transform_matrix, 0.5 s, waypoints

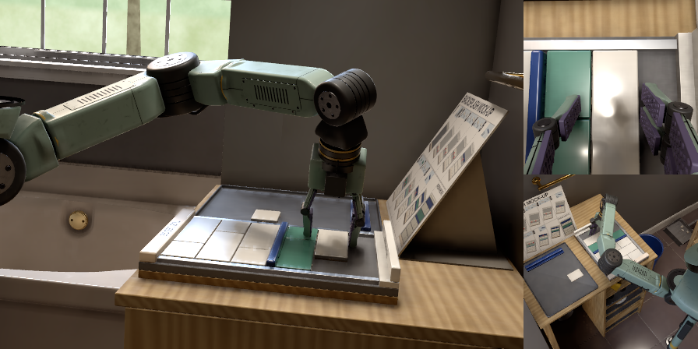R 777 -86 55, 13 39 -91, 93 -35 -2, 62. Base. Camera 378 -1171 360, 24 95 -19, 97 -23 7
matrix: 0.331 0.935 0.129 0.777 0.847 -0.355 0.395 -0.086 0.415 -0.022 -0.910 0.055; gripper: 0.062
base: 0.000 0.000 0.000

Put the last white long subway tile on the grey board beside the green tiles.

matrix: 0.333 0.935 0.124 0.778 0.847 -0.354 0.398 -0.070 0.416 -0.027 -0.909 0.071; gripper: 0.061
